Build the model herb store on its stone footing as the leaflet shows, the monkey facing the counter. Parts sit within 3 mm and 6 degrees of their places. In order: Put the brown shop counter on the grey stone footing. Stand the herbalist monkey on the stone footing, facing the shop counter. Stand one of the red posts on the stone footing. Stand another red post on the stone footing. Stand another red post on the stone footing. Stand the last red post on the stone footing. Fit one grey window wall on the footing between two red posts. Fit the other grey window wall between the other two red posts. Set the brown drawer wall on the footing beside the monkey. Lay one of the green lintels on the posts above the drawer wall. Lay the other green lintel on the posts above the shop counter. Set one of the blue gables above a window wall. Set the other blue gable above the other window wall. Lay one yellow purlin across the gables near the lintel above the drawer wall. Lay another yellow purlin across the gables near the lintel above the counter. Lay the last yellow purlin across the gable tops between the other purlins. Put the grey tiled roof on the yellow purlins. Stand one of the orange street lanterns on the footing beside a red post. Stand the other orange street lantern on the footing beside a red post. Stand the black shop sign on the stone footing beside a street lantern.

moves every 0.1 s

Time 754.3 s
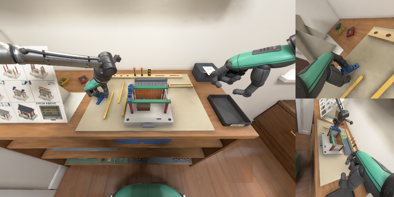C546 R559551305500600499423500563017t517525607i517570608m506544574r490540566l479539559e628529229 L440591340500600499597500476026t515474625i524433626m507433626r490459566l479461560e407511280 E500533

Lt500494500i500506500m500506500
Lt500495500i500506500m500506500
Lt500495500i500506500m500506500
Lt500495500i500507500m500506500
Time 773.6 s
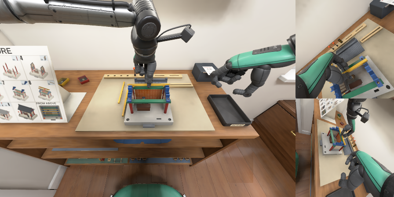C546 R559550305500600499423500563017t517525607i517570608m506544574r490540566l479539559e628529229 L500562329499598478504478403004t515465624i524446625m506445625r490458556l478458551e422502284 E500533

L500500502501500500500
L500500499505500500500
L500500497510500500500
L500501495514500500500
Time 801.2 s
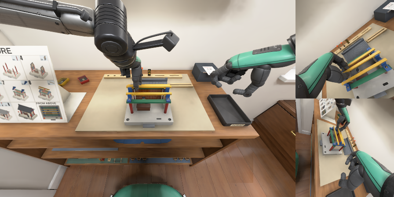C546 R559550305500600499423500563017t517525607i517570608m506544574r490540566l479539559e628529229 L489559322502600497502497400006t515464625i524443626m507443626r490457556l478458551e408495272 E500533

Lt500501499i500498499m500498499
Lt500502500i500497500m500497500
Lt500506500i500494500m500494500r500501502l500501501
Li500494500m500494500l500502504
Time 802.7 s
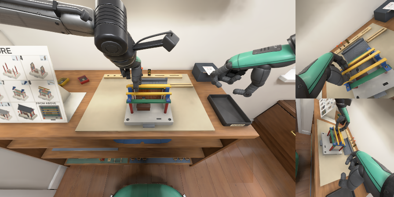C546 R559550305500600499423500563017t517525607i517570608m506544574r490540566l479539559e628529229 L489559322502600497502497400020t515471625i523436625m507435625r490459565l478460559e408495272 E500533

L501482503t500503500i500497500m500498500
L506482517t500505500i500495500m500495500
L512487531
L516500542501501500500e524502516
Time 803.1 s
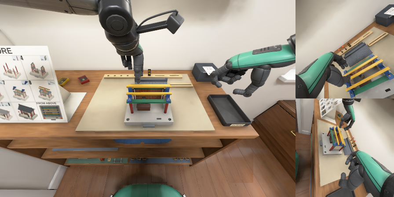C546 R559550305500600499423500563017t517525607i517570608m506544574r490540566l479539559e628529229 L492552329502600497502497400028t515475625i523431625m507431625r490459565l478460559e411494274 E500533

L517512546e528506519
L516520546502500501500
L516523544
L515527542
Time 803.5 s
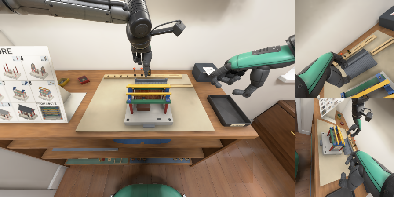C546 R559551305500600499423500563017t517525607i517570608m506544574r490540566l479539559e628529229 L499559348500600498501498400030t515476625i523431625m507430625r490459565l478460559e423499283 E500533

L514528540502500500500e529519517
L512528533
L509526523
L504522512
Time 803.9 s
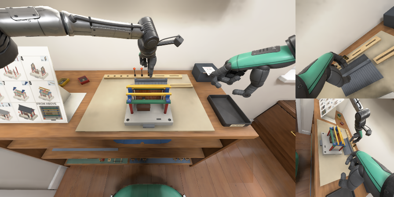C546 R559551305500600499423500563017t517525607i517570608m506544574r490540566l479539559e628529229 L504571362500600499501499400030t515476625i523431625m507430625r490459565l478460559e434507289 E500533

L501516504
L500508500
L500503499
hold
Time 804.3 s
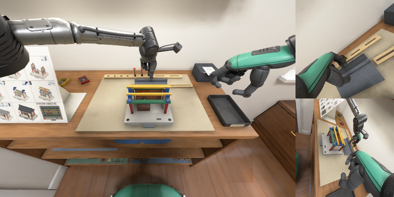C546 R559551305500600499423500563017t517525607i517570608m506544574r490540566l479539559e628529229 L504575363500600499501499400030t515476625i523431625m507430625r490459565l478460559e435509290 E500533

hold
hold
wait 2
L500507501500500501500
L500514502499500502500
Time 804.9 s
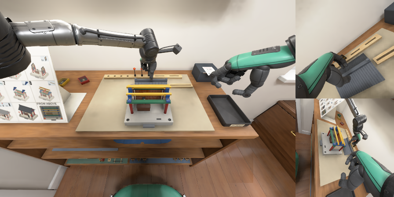C546 R559551305500600499423500563017t517525607i517570608m506544574r490540566l479539559e628529229 L504577363500600499501499400030t515476625i523431625m507430625r490459565l478460559e435510290 E500533

L501516501
L500512501
L500507500
L500502499e501499500
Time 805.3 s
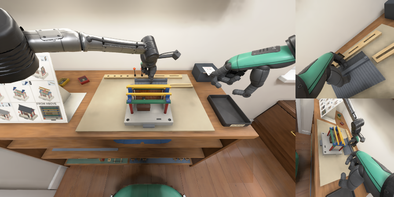C546 R559551305500600499423500563017t517525607i517570608m506544574r490540566l479539559e628529229 L504582363499600498501498400030t515476625i523431625m507430625r490459565l478460559e436513291 E500533

Le502495499
Lt500495500i500503500m500503500
Lt500493500i500505500m500505500
Lt500493500i500505500m500505500
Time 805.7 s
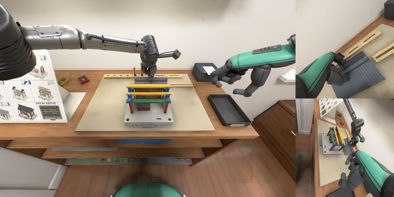C546 R559550305500600499423500563017t517525607i517570608m506544574r490540566l479539559e628529229 L504581363499600498501499400021t515471625i523434625m507434626r490459565l478460559e437511291 E500533

Lt500494500i500505500m500506500
Lt500495500i500505500m500506500
L500500500t500495500i500505500m500506500
Lt500495500i500506500m500506500
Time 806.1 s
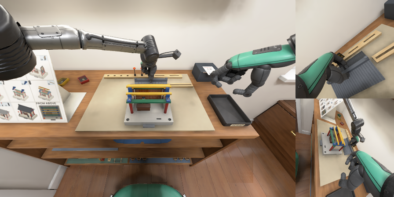C546 R559550305500600499423500563017t517525607i517570608m506544574r490540566l479539559e628529229 L504581363499600499501499400010t515465625i523440626m507440626r490459565l478460559e437511291 E500533

Lt500499500i500506500m500501500
Lt500496498i500502499m499502498
Lt501489496i499504498m499505497r500500499l501500499
Lt502483494i499506497m499507497r500500497l501500497
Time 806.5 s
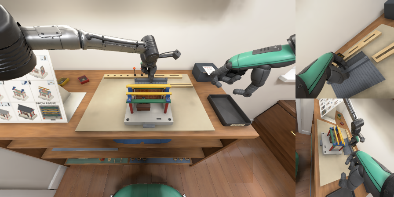C546 R559550305500600499423500563017t517525607i517570608m506544574r490540566l479539559e628529229 L504581363499600498501498400008t515465624i524442625m506442625r490459565l479460559e437511291 E500533

Lt502482494i499507497m500508497
Lr500500497
Lr500500497l500500498
Ll500500498
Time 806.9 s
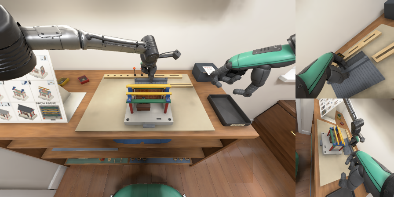C546 R559550305500600499423500563017t517525607i517570608m506544574r490540566l479539559e628529229 L504581363499600499501499400007t515464624i524442625m507442625r490460561l479460555e437511291 E500533

Li498508497r500500497l500500498
Ll500499498
L500498500r500499497l500499498
L500491500
L500482499l500499498
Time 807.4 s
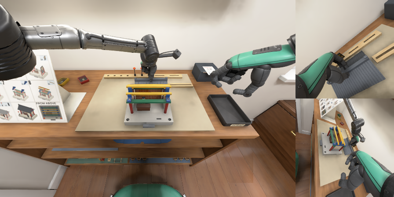C546 R559550305500600499423500563017t517525607i517570608m506544574r490540566l479539559e628529229 L504580363499600499501499400007t515464624i524442625m507442625r491459557l479459553e437511290 E500533

L499470496r499499499
L499459492
L499452486e490477489
L498450480r500499499e490475488
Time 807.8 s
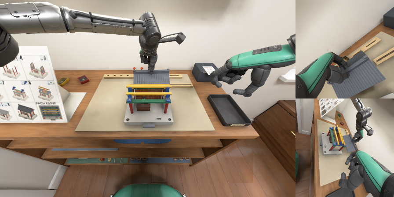C546 R559550305500600499423500563017t517525607i517570608m506544574r490540566l479539559e628529229 L504565360499600499501499400007t515464624i524442625m507442625r490458557l478458551e434504288 E500533

L497452474e487474485
L497455469
L497459463
L497462459
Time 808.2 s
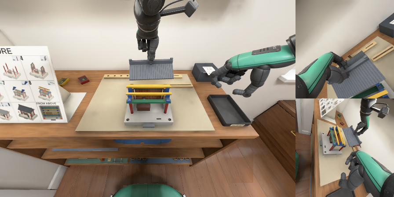C546 R559551305500600499423500563017t517525607i517570608m506544574r490540566l479539559e628529229 L503546347499600499501499400007t515464624i524442625m507442625r490457556l478458551e428494281 E500533

L496470454e483481481
L495479452e483483481
L496496454e484489485
L497513460e486496491
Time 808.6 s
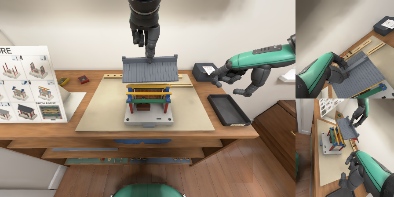C546 R559550305500600499423500563017t517525607i517570608m506544574r490540566l479539559e628529229 L501537328499600499501499400007t515464624i524442625m507442625r490457556l478458551e421487274 E500533

L498525475e492502498
L499528490e497505503
L500524498
L500517500
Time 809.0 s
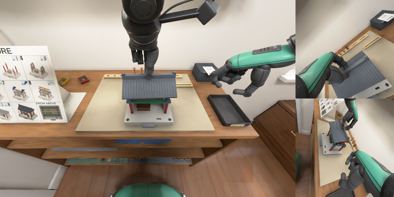C546 R559551305500600499423500563017t517525607i517570608m506544574r490540566l479539559e628529229 L500548321499600499501499400007t515464624i524442625m507442625r490457556l478458551e419489274 E500533

L500508500
hold
hold
hold
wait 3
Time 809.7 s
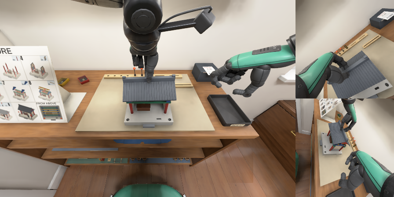C546 R559551305500600499423500563017t517525607i517570608m506544574r490540566l479539559e628529229 L500550322499600498501498400007t515464624i524442625m507442625r490457556l478458551e419490275 E500533

L500501500500501500500
L501503500499501502500
L501504500499501502500
L501504500
